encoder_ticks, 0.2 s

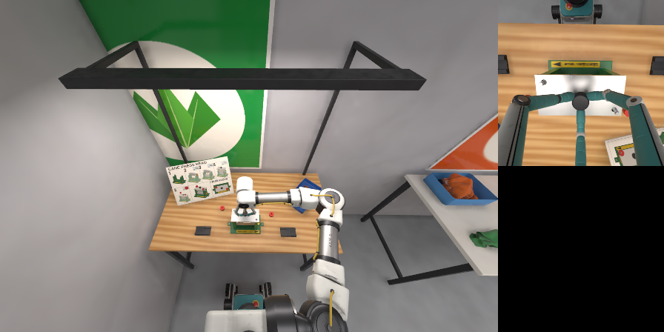R joints 94 26 -97 113 90 -83 29, 503 11 169, 1 1 -100, 52 85 1, 23, tips 0 -18 198, 15 8 199, -16 9 198. Torso joints 442. Base. Camera 61 -7 1114, 65 -1 -76, -2 -100 0
3113,2338,948,3337,3072,1099,2379,23,0,-18,198,15,8,199,-16,9,198,442,0,0,2048

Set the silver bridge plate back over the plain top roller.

3111,2336,947,3335,3070,1100,2378,10,0,-18,198,15,8,200,-16,9,199,442,0,0,2048
